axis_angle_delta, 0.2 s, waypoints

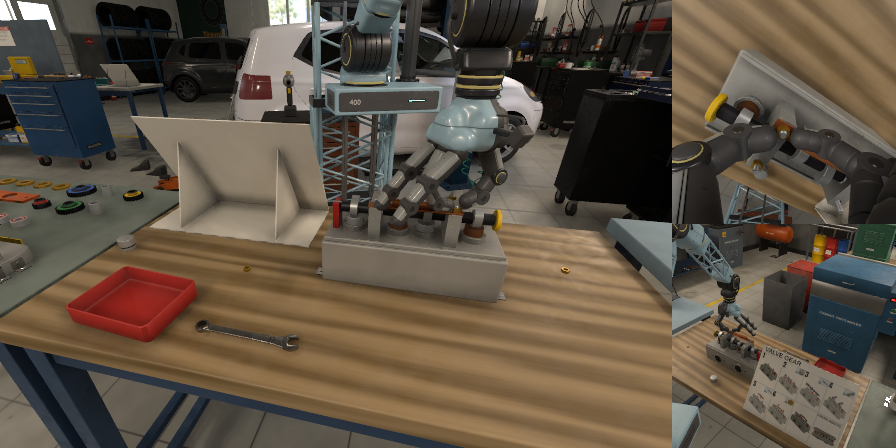R 768 -22 162, 0 1 -100, 12 -99 0, 12, tips 0 -19 158, 30 124 157, 0 17 160, -30 124 157. Base. Camera 1221 -312 394, -87 16 -47, 18 98 0

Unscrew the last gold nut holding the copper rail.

position: 0.0 0.0 0.0; rotation: -0.01 0.01 -1.00 0.5; gripper: 1.0; thumb: 0.0 0.2 0.0; index: 0.0 0.0 0.0; middle: 0.0 -0.2 0.0; ring: 0.0 0.0 0.0
base: 0.0 0.0 0.0
